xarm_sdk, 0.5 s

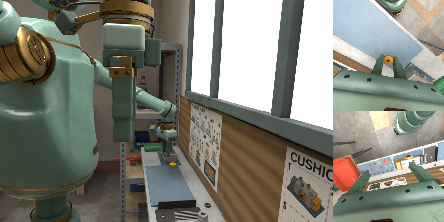R 277 -401 414, 0 0 -100, 0 100 0, 110. L 410 284 115, 0 0 -100, -44 90 0, 26. Base. Camera 299 -715 480, 11 98 -16, 99 -10 3
right.set_servo_cartesian([276.6, -401.4, 414.1, 179.9, 0.0, 180.0])
right.set_gripper_position(850)
left.set_servo_cartesian([410.3, 284.3, 115.1, 180.0, 0.1, -154.2])
left.set_gripper_position(204)
base.move(0.0, 0.0, 0.0)

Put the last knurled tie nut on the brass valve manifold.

right.set_servo_cartesian([276.4, -401.3, 414.3, 180.0, 0.0, 180.0])
left.set_servo_cartesian([408.9, 402.6, 160.6, 179.9, -0.1, -114.3])
left.set_gripper_position(0)
